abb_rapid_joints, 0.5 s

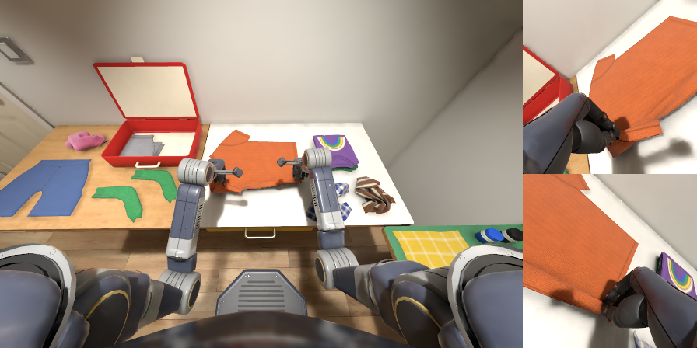R joints -8 21 2 88 -4 -81 6, 526 -150 809, -15 0 -99, 99 1 -15, 0, tips 15 43 125, 21 55 127, 2 51 125, -13 47 122, -28 49 109. L joints -2 12 -7 109 -4 -85 9, 477 153 864, -1 0 -100, -100 0 1, 0, tips 12 -48 123, 21 -47 125, 4 -51 126, -12 -47 122, -27 -49 109. Torso joints 579. Base. Head 0 54. Camera 105 0 1430, 58 0 -81, 0 -100 0
T_ROB_R: MoveAbsJ [-8.3,21.3,1.9,88.3,-3.5,-81.4,5.8], vmax, fine, tool0;
T_ROB_R: g_MoveTo 0.0;
T_ROB_R: Set_thumb [15.2,43.4,124.5];
T_ROB_R: Set_index [20.6,55.5,126.6];
T_ROB_R: Set_middle [1.6,50.8,125.2];
T_ROB_R: Set_ring [-12.9,46.8,122.0];
T_ROB_R: Set_little [-27.7,49.3,109.3];
T_ROB_L: MoveAbsJ [-2.3,11.5,-7.0,109.5,-4.4,-84.8,8.7], vmax, fine, tool0;
T_ROB_L: g_MoveTo 0.0;
T_ROB_L: Set_thumb [12.4,-47.6,123.0];
T_ROB_L: Set_index [21.3,-47.0,124.6];
T_ROB_L: Set_middle [3.7,-51.1,126.3];
T_ROB_L: Set_ring [-12.3,-47.2,122.0];
T_ROB_L: Set_little [-27.3,-49.0,109.2];
Set_torso [578.6];
Set_base [0.0,0.0,0.0];
Set_head [0.1,54.4];

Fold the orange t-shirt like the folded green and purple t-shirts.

T_ROB_R: MoveAbsJ [-7.8,28.7,2.2,80.8,-3.0,-87.6,4.9], vmax, fine, tool0;
T_ROB_R: Set_thumb [20.7,80.6,102.8];
T_ROB_R: Set_index [19.4,31.2,115.1];
T_ROB_R: Set_middle [4.8,39.6,119.1];
T_ROB_R: Set_ring [-12.9,47.1,122.0];
T_ROB_R: Set_little [-27.8,49.4,109.3];
T_ROB_L: MoveAbsJ [-2.2,23.7,-6.2,98.7,-2.4,-88.5,8.0], vmax, fine, tool0;
T_ROB_L: Set_thumb [20.1,-80.1,103.7];
T_ROB_L: Set_index [18.3,-26.9,113.8];
T_ROB_L: Set_middle [4.8,-38.8,119.4];
T_ROB_L: Set_ring [-12.3,-47.6,122.0];
T_ROB_L: Set_little [-27.2,-48.4,109.0];
Set_head [0.2,54.4];
